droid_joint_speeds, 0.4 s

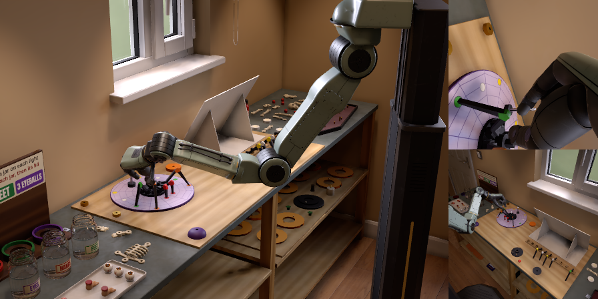R joints -13 28 82 -50 -82 11, 730 -34 107, -8 -63 -77, 96 -26 11, 7, tips 20 38 148, 21 75 150, 8 51 84, -13 48 76. Torso joints 584. Base. Camera 281 1857 979, 9 -92 -37, -100 -10 1

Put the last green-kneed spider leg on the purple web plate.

[0.32, -0.22, 0.52, 0.10, -0.28, -0.04, 0.92, 0.000, 0.000, 0.000, 0.000, 0.000, 0.000, -0.001, 0.001, 0.009, 0.000, 0.000, 0.005, 0.000, 0.000, 0.000, 0.000]
